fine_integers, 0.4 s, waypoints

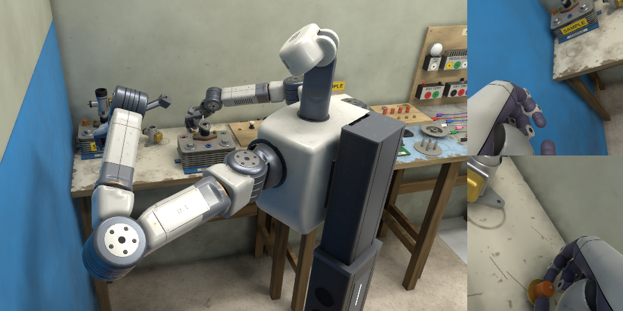R 741 -202 13, 0 0 -100, 100 0 0, 8, tips 17 30 107, 18 62 108, 7 44 74, -10 40 66, -21 39 59. L 376 353 293, 0 -1 -100, -100 9 0, 7, tips 18 -31 107, 18 -63 108, 6 -43 74, -10 -40 66, -21 -39 60. Base. Camera -475 832 879, 59 -62 -52, -71 -70 3
74149,-20248,1267,22219,22195,54,774,1724,3007,10675,1809,6162,10830,668,4399,7382,-957,4025,6622,-2139,3920,5936,37576,35267,29316,21199,-23147,95,705,1770,-3108,10681,1794,-6324,10805,605,-4303,7379,-1023,-4041,6617,-2114,-3894,5965,0,0,0

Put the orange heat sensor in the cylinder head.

74150,-20252,1267,22220,22194,52,291,1811,3355,10508,1937,5621,10571,668,4399,7182,-957,4025,6422,-2139,3920,5736,37575,35266,29317,21198,-23148,96,707,1803,-3090,10680,1795,-6281,10792,589,-4322,7383,-986,-4005,6553,-2129,-3937,5901,-6,-11,-3
